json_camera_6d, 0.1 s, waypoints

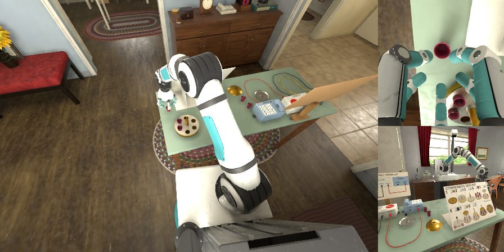R -147 -154 961, -6 44 90, 80 56 -22, 50, tips 0 -33 147, 31 -10 146, 19 26 147, -19 27 146, -31 -10 146. Base. Camera 836, 0 -53 -85
{"arm": {"position": [-0.147, -0.154, 0.961], "rotation": [0.598, -0.704, 0.383, 0.799, 0.558, -0.224], "gripper": 0.050, "thumb": [0.000, -0.033, 0.147], "index": [0.031, -0.010, 0.146], "middle": [0.019, 0.026, 0.147], "ring": [-0.019, 0.027, 0.146], "little": [-0.031, -0.010, 0.146]}, "base": [0.000, 0.000, 0.000]}

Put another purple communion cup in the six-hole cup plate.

{"arm": {"position": [-0.150, -0.161, 0.983], "rotation": [0.608, -0.678, 0.413, 0.794, 0.522, -0.313], "gripper": 0.049, "thumb": [0.000, -0.033, 0.147], "index": [0.031, -0.010, 0.146], "middle": [0.019, 0.026, 0.146], "ring": [-0.020, 0.026, 0.146], "little": [-0.031, -0.010, 0.146]}, "base": [0.000, 0.000, 0.000]}
